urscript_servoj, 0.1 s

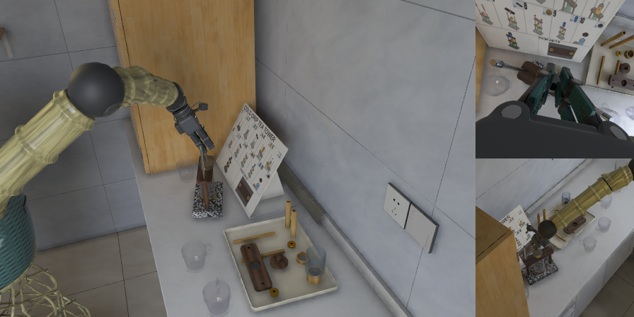R joints 129 8 53 97 101 58 86, 794 104 1038, 43 -6 -90, -11 -99 1, 13. Torso joints 592. Camera 519 -1140 1775, 26 81 -53, 94 -33 -4
servoj([2.2462, 0.1454, 0.9325, 1.6883, 1.7582, 1.0124, 1.5094])
rq_move(226)
set_torso([0.592])

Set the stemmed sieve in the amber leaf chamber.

servoj([2.2445, 0.1427, 0.9257, 1.6920, 1.7445, 1.0024, 1.5217])
rq_move(196)
